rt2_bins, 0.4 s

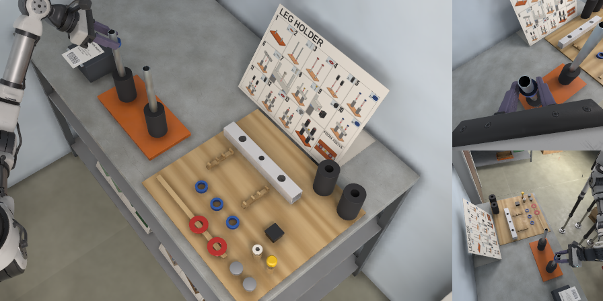R 781 393 1043, 65 -36 -67, -48 -88 0, 35. Camera 324 -583 2039, 37 41 -83, 74 -67 0

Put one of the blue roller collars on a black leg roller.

0 128 128 63 128 128 128 196
